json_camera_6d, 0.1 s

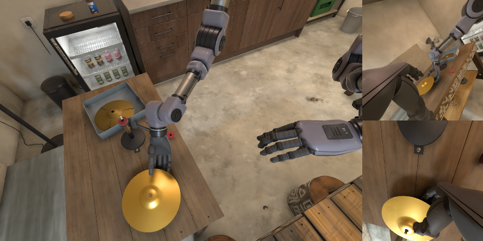R -101 188 608, -7 91 -40, 8 41 91, 41, tips 15 19 124, 23 75 125, 5 75 125, -13 76 122, -34 76 110. L 258 67 431, -32 53 79, 94 26 21, 96, tips 15 12 123, 26 -105 124, 5 -106 125, -16 -106 122, -40 -102 103. Base. Camera 1448, -7 -59 -81
{"right": {"position": [-0.101, 0.188, 0.608], "rotation": [-0.994, -0.032, 0.105, 0.083, 0.406, 0.910], "gripper": 0.041, "thumb": [0.015, 0.019, 0.124], "index": [0.023, 0.075, 0.125], "middle": [0.005, 0.075, 0.125], "ring": [-0.013, 0.076, 0.122], "little": [-0.034, 0.076, 0.110]}, "left": {"position": [0.258, 0.067, 0.431], "rotation": [0.097, -0.807, 0.582, 0.943, 0.262, 0.206], "gripper": 0.096, "thumb": [0.015, 0.012, 0.123], "index": [0.026, -0.105, 0.124], "middle": [0.005, -0.106, 0.125], "ring": [-0.016, -0.106, 0.122], "little": [-0.040, -0.102, 0.103]}, "base": [0.000, 0.000, 0.000]}

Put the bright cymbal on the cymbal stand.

{"right": {"position": [-0.102, 0.194, 0.604], "rotation": [-0.994, -0.033, 0.107, 0.084, 0.403, 0.911], "gripper": 0.041, "thumb": [0.015, 0.019, 0.124], "index": [0.023, 0.075, 0.125], "middle": [0.005, 0.075, 0.125], "ring": [-0.014, 0.076, 0.122], "little": [-0.034, 0.076, 0.110]}, "left": {"position": [0.258, 0.067, 0.431], "rotation": [0.098, -0.807, 0.582, 0.943, 0.262, 0.205], "gripper": 0.096, "thumb": [0.015, 0.012, 0.123], "index": [0.026, -0.105, 0.124], "middle": [0.005, -0.106, 0.125], "ring": [-0.016, -0.106, 0.122], "little": [-0.040, -0.102, 0.103]}, "base": [0.000, 0.000, 0.000]}
